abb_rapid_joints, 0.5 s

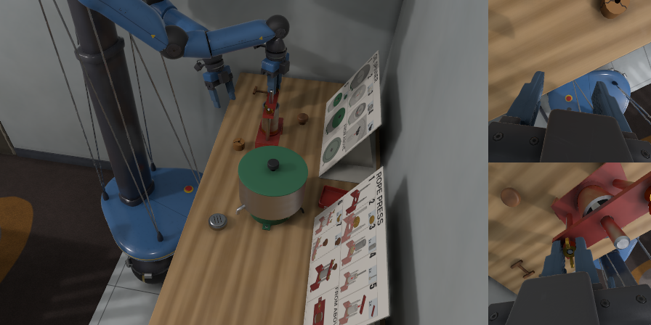R joints -43 37 62 0 -99 49, 510 171 216, 0 0 -100, -10 -99 0, 17. L joints -16 -31 119 0 -67 -1, 319 150 104, 33 -10 -94, -28 -96 0, 64. Torso joints 830. Base. Camera 1048 -928 1083, -36 60 -71, 86 51 0
T_ROB_R: MoveAbsJ [-42.7,37.4,61.8,-0.4,-98.6,48.6], vmax, fine, tool0;
T_ROB_R: g_MoveTo 16.8;
T_ROB_L: MoveAbsJ [-15.6,-30.9,118.7,0.4,-67.4,-1.0], vmax, fine, tool0;
T_ROB_L: g_MoveTo 63.7;
Set_torso [830.2];
Set_base [0.0,0.0,0.0];

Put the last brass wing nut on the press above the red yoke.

T_ROB_R: MoveAbsJ [-42.7,37.4,61.6,-0.4,-98.4,53.1], vmax, fine, tool0;
T_ROB_R: g_MoveTo 47.8;
Set_base [-0.1,0.0,0.0];
